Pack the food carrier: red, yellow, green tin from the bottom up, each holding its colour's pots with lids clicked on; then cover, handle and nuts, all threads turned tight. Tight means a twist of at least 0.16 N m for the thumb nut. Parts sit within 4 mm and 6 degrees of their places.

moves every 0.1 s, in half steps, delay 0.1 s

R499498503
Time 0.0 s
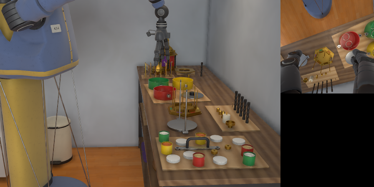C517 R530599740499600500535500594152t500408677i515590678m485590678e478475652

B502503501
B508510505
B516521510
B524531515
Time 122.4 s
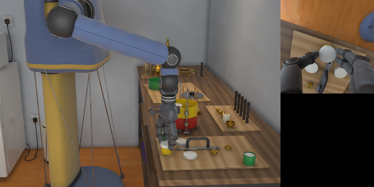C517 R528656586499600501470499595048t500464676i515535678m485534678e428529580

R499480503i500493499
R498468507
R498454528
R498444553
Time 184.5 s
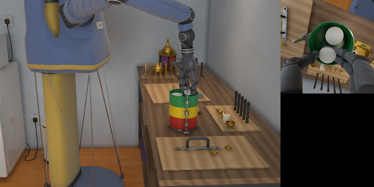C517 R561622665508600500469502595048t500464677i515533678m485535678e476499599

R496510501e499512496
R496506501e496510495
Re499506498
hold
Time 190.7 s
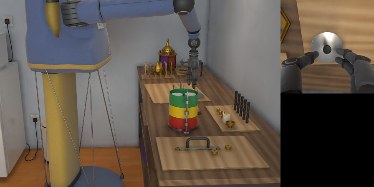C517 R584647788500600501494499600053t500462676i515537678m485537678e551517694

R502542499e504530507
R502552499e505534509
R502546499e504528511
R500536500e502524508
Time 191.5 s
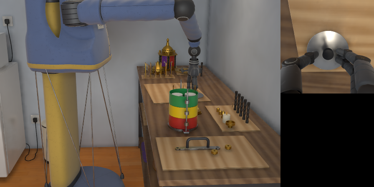C517 R585661788500600501494499600053t500462676i515537678m485537678e552525696

hold
Rt500503500i500495499m500496500
Rt500511500i500487499m500489500
Rt500511500m500489500
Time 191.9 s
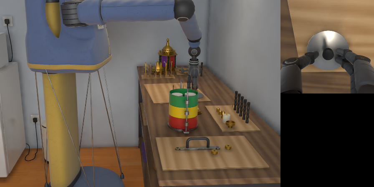C517 R585661788500600501494499600049t500463676i515535678m485535678e552525696

Rt500511500i500488500m500489500
Rt500511500i500489500m500489500
Rt500500499i500501500m500501500
Rt500502498i500498498m500501499
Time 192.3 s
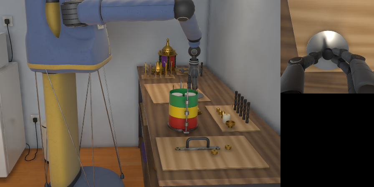C517 R585660788500600501494499600028t500474677i515524679m485523678e552524696

Rt500506497i500496497m500499498
R499496503t500504499i500496499
R497480503t500506499i500495499m500497499
R497462503
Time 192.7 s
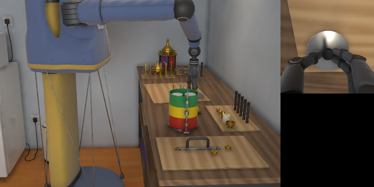C517 R585660788500600501494499600028t500474676i515525678m485524677e552525696

R498434501i500494499m500496500
R499410503t500506498i500493498m500496499
R499390504t500507498i500492498m500495499e491434490
R498388501t500508497e489430491
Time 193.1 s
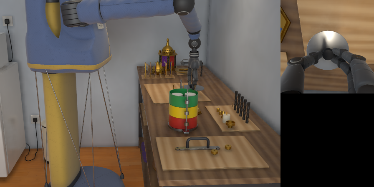C517 R585645787501600501494499600027t500475676i515525678m485523677e551517694

R498390488m500495499e484428484
R499398469t500509497i500491497m500494498
R498418440
R498442413
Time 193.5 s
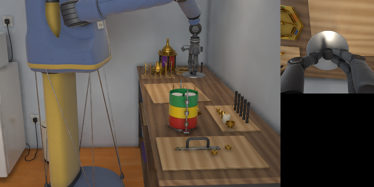C517 R585624783501600501494499600026t500475676i515524678m485523677e547502689

R498462398
R498470394e463476415
R498474394
R496474394
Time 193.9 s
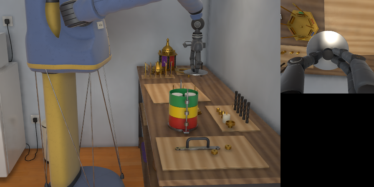C517 R584616761500600502494498600026t500475676i515524678m485523677e540495670

R494474395498500501500
R492474394e452484421
R488474393e448482420
R484472394e444486421
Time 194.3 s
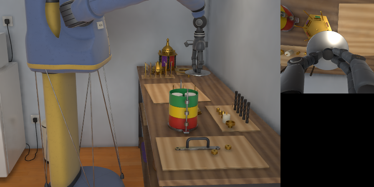C517 R583611738500600501494499600026t500475676i515524678m485523677e530492652

R480472395e442492422
R478472396e437472432
R476472396e431454440
R472472396e428466439
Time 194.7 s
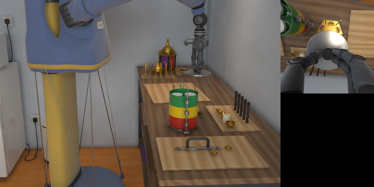C517 R579606715500600501494499600026t500475676i515524678m485523677e516487635

R466472398e427486433
R464472398e426496431
R462474399e425500433
R461474401e424502438
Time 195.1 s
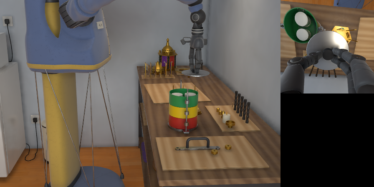C517 R572601693501600502494498600026t500475676i515524678m485523677e500482621

R459474402e421504441
R459480404e422508445
R465512415
R472544431
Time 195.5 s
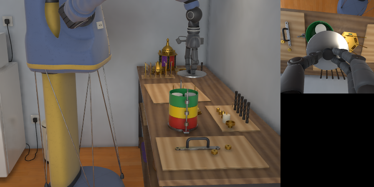C517 R563598670501600502494498600026t500475676i515524678m485523677e479484605

R484566461
R494568487e508536491
R499552503e515524500
R499530504
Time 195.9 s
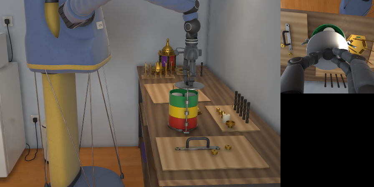C517 R561612664500600501494499600026t500475676i515524678m485523677e478490603

R497510503
hold
hold
hold
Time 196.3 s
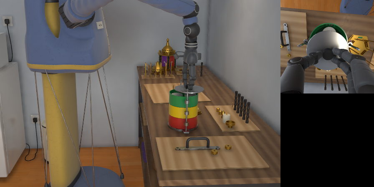C517 R561614664500600501494499600026t500475676i515524678m485523677e479492602

hold
hold
hold
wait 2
R486500502501500496500
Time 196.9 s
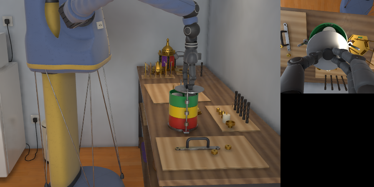C517 R561614665500600501494499600026t500475676i515524678m485523677e479492602

R475504501500500492500
R468506499500500487500
R469504501502500487500
R473502502501500491500
